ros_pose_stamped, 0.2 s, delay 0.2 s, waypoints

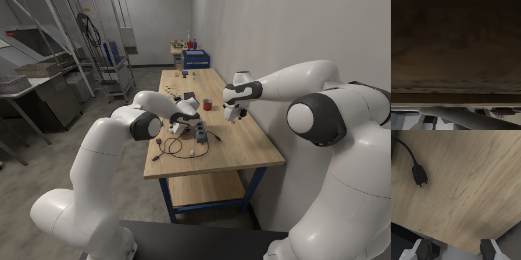R 662 -202 162, -7 -6 -100, 68 -73 0, 58. L 722 232 15, -17 63 -75, -96 -27 0, 44. Camera -78 6 666, 78 5 -63, 7 -100 0
right_pose: {position: {x: 0.6618, y: -0.2016, z: 0.1619}, orientation: {x: 0.930, y: 0.365, z: -0.042, w: 0.015}}
right_gripper: {position: 0.0582}
left_pose: {position: {x: 0.7217, y: 0.2322, z: 0.0152}, orientation: {x: -0.745, y: 0.567, z: 0.279, w: 0.213}}
left_gripper: {position: 0.0440}

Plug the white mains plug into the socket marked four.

right_pose: {position: {x: 0.6619, y: -0.2011, z: 0.1618}, orientation: {x: 0.930, y: 0.365, z: -0.042, w: 0.015}}
left_pose: {position: {x: 0.7238, y: 0.2259, z: 0.0154}, orientation: {x: -0.736, y: 0.559, z: 0.305, w: 0.231}}
